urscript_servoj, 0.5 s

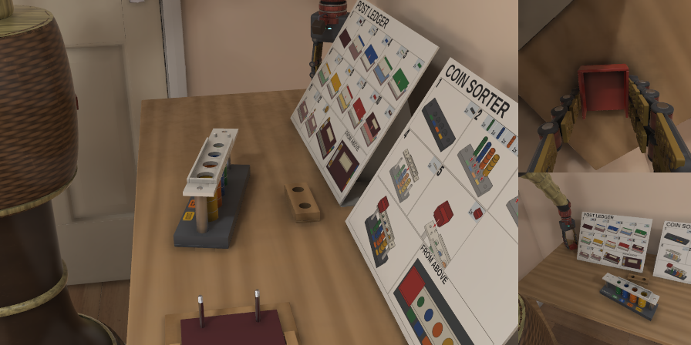R joints 4 62 19 52 0 47 -43, 790 -58 792, 0 0 -100, -63 78 0, 53. Torso joints 292. Base. Camera -9 -1383 1302, 38 82 -43, 90 -43 -3
servoj([0.0771, 1.0787, 0.3248, 0.9161, 0.0017, 0.8147, -0.7539])
rq_move(153)
set_torso([0.292])
set_base([0.000, 0.000, 0.0000])

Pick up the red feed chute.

servoj([0.0774, 1.0759, 0.3264, 0.9193, 0.0017, 0.8135, -0.7543])
rq_move(171)
set_base([0.000, 0.000, 0.0001])
